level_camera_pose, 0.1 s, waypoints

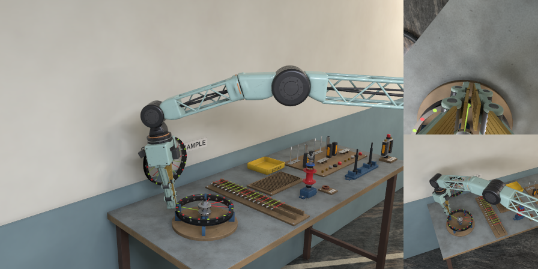R -115 657 1371, 15 99 -3, 20 0 98, 5. Base. Camera 733, 0 28 96, 100 0 0
R471664593515599497520500598005 B500500500

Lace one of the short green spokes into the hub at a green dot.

R469664593515599496520501598000
